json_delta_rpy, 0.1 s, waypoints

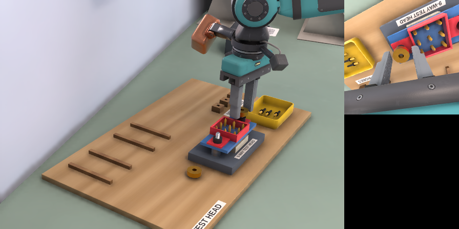R 580 265 88, 0 0 -100, 18 98 0, 36. Camera 200 1178 575, 46 -76 -46, -84 -53 5

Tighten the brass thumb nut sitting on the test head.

{"arm": {"position": {"x": -0.7, "y": -0.4, "z": 0.5}, "rotation": {"roll": 0.1, "pitch": -0.1, "yaw": 25.4}}}
